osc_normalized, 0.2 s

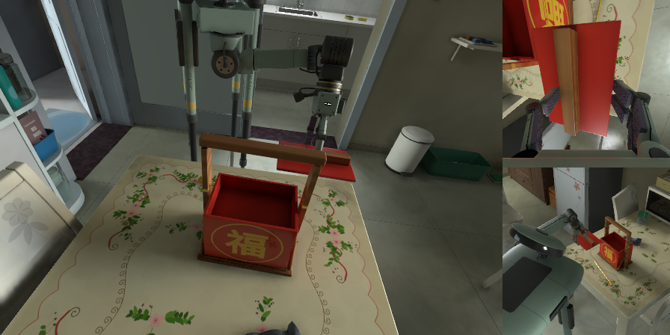R 748 150 962, 33 -14 -93, -86 37 -35, 86. Base. Camera 1245 -210 1346, -73 26 -63, 27 96 9

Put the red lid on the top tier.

[-0.065, -0.282, 0.037, 0.000, 0.000, 0.000, -0.16, 0.000, 0.000, 0.000]
